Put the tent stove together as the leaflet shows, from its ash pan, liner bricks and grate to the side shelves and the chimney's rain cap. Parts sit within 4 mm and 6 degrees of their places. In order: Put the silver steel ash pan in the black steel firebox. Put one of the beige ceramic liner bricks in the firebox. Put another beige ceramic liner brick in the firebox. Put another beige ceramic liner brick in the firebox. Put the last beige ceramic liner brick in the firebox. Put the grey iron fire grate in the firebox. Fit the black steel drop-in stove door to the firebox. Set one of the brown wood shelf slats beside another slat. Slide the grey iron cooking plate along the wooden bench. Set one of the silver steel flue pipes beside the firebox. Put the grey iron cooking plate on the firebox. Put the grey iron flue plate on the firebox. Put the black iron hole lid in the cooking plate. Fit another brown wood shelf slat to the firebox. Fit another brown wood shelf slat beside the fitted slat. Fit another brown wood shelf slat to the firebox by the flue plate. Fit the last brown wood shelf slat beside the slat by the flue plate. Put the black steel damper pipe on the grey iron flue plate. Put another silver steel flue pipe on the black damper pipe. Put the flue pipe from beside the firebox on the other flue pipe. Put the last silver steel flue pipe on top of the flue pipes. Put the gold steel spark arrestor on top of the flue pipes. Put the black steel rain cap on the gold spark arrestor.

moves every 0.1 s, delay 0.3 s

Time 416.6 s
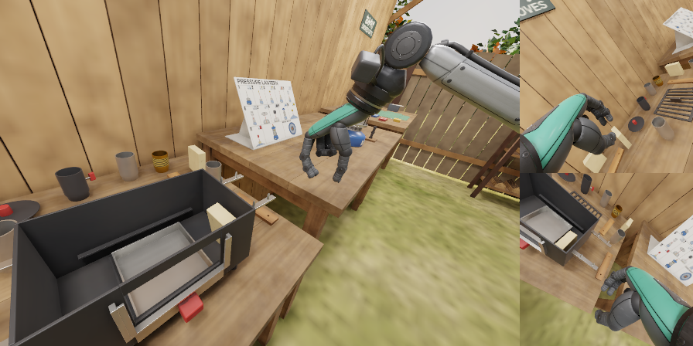C530 R535542334519597483432526568036t515521625i524572625m506572625r490540566l479539560e604520276 L371525267488588545524547415020t515470624i524436625m506435625r490459566l479461560e386539156 E483506

B507465584
B508464586
B508463588
B508462588
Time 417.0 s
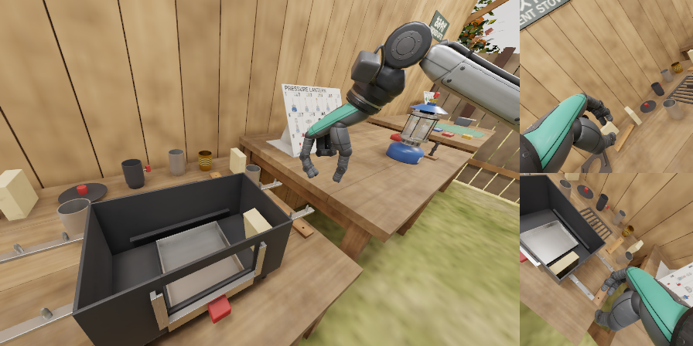C530 R535542334519597483432526568036t515521625i524572625m506572625r490540566l479539560e604520275 L371525267488588545524547415020t515470624i524436625m506435625r490459566l479461560e386539156 E483506

B508463589
B508463588
B508464586
B507465583
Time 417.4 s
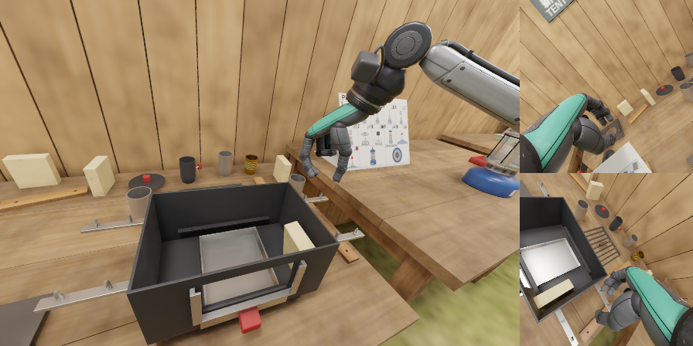C530 R535542334519597482432526568036t515521625i524572625m506572625r490540566l479539560e604520275 L371525267488588545524547415020t515470624i524436625m506435625r490459566l479461560e386539156 E483506

B507467580
B506468576
B506470572
B505472566
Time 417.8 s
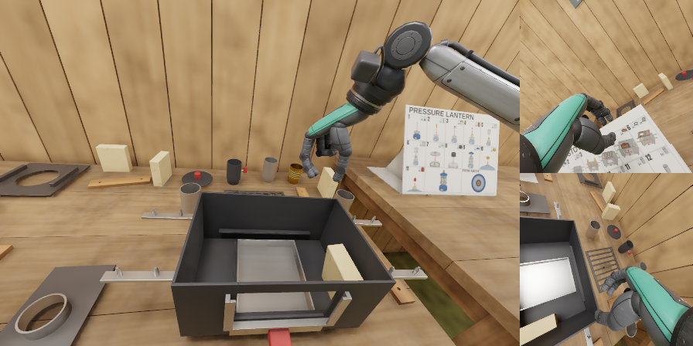C530 R535542334519597482432526568036t515521625i524572625m506572625r490540566l479539560e604520275 L371525267488588545524547415020t515470624i524436625m506435625r490459566l479461560e386539156 E483506

B505474560
B504477553
B503480547
B503484539
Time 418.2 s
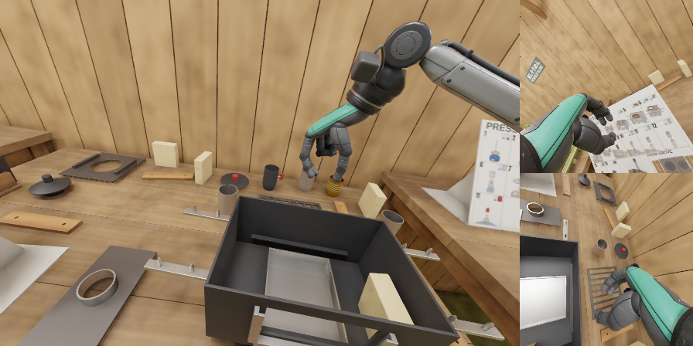C530 R535542334519597482432526568036t515521625i524572625m506572625r490540566l479539560e604520276 L371525267488588545524547415020t515470624i524436625m506435625r490459566l479461560e386539155 E483506

B502487531
B502491522
B501494514
B500497506
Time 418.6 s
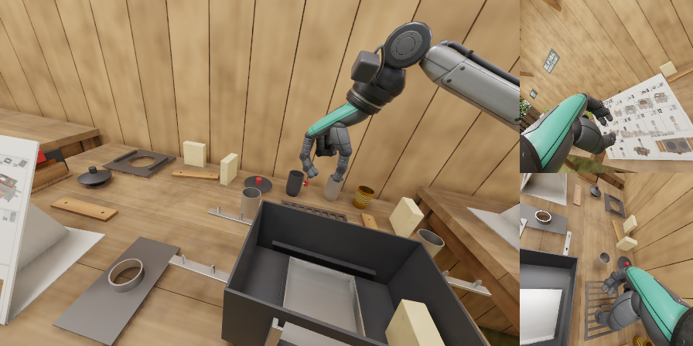C530 R535542334519597483432526568036t515521625i524572625m506572625r490540566l479539560e603520277 L371525267488588545524547415020t515470624i524436625m506435625r490459566l479461560e387539154 E483506

hold
hold
hold
hold
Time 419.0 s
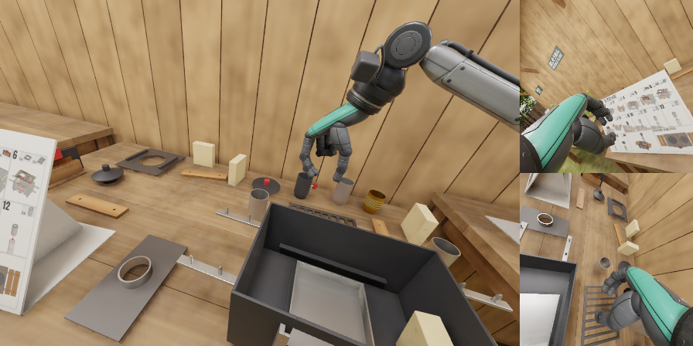C530 R535542334519597482432526568036t515521625i524572625m506572625r490540566l479539560e603520278 L371525267488588545524547415020t515470624i524436625m506435625r490459566l479461560e388539153 E483506

hold
hold
R509501502500507500500
R519503506500515500500
R530505509501523501500
